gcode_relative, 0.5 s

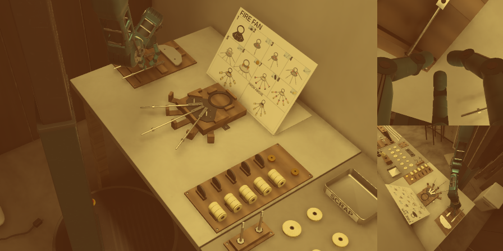R 236 340 85, 4 -5 -100, 42 -91 6, 21, tips 0 -19 152, 16 9 153, -17 10 153. Base. Camera -40 -1200 1324, 20 67 -71, 96 -27 1

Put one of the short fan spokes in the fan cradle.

G91 G1 X-24.3 Y84.1 Z-8.4 A1.7 B2.0 C-5.4 S21.3
